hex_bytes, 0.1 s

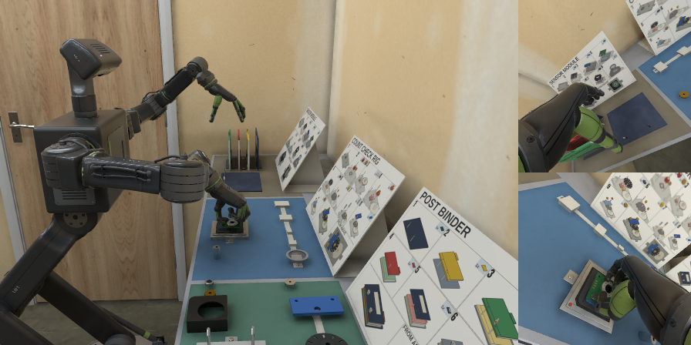R -77 540 1118, -2 100 -2, 100 2 6, 10, tips 17 28 106, 18 64 108, 6 44 68, -10 41 61, -21 40 55. L -122 301 1545, 1 100 0, -100 1 -6, 96, tips 15 12 123, 21 -106 124, 4 -106 125, -13 -107 122, -28 -104 102. Base. Camera 565, 0 32 95, 100 -1 0

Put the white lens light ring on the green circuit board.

8048058007F67F7800E848008008007FC80C808800800800800800800800800800800800800800800800000800800800800800800800800800800800800800800800800800800
